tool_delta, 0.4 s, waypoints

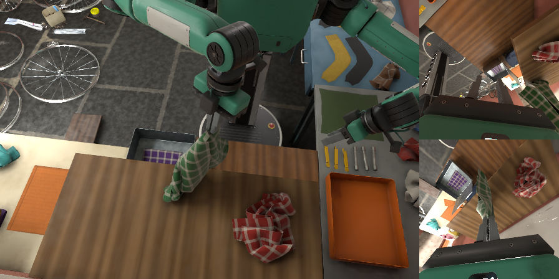R 2 570 336, -16 97 -18, 74 -1 -68, 3. L 349 769 408, -52 85 8, -68 -36 -63, 34. Base. Camera 1277, -1 88 47, 100 1 0

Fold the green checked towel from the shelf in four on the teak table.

R535495466508500530502 L500499500492482480500 B500500500
